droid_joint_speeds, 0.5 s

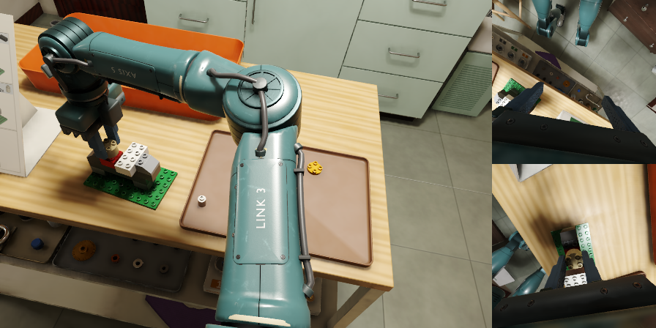R joints 105 16 -103 74 -74 86 -3, 529 -64 90, 0 -1 -100, 85 -52 0, 30. L joints 121 39 -88 117 121 -98 81, 332 119 217, 0 0 -100, 0 100 0, 110. Torso joints 268. Base. Camera 57 -202 589, 61 -17 -78, -19 -98 7

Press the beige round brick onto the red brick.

[-0.03, 0.01, -0.01, 0.02, -0.02, -0.03, 0.01, 1.00, 0.00, 0.00, 0.00, 0.00, 0.00, 0.00, 0.00, 0.00, 0.000, 0.000, 0.000, 0.000]
